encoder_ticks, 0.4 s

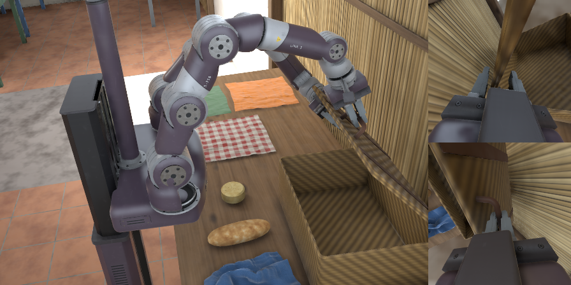R joints -8 20 -1 92 -4 46 -80, 548 -131 415, 41 1 -91, 91 1 41, 12. L joints 8 46 11 87 -86 -68 -7, 595 57 297, 39 -88 -26, -73 -13 -67, 45. Torso joints 768. Base. Camera 119 -1077 1011, 5 84 -54, 99 -11 -8
1958,2272,2037,3090,2005,2571,1132,12,2140,2576,2178,3037,1071,1270,1964,45,768,0,0,2048

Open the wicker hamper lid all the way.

1960,2280,2039,3087,2007,2564,1127,0,2140,2584,2174,3026,1068,1270,1971,45,767,0,0,2048
